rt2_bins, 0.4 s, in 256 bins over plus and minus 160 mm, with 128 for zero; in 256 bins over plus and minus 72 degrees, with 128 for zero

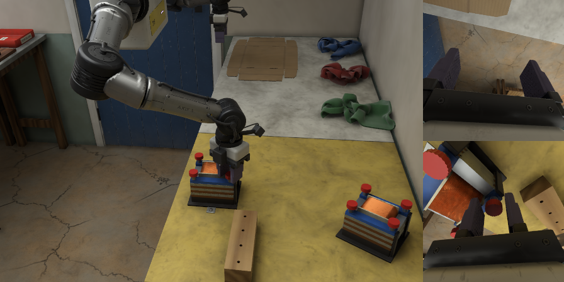R 387 -531 108, 0 0 -100, 82 -58 0, 35. L 263 365 179, 0 0 -100, 0 -100 0, 94. Base. Camera 488 -1437 793, -13 83 -54, 99 13 -4

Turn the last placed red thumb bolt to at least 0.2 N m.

0 128 136 153 128 128 142 153 128 128 128 128 128 128 0 128 128 128
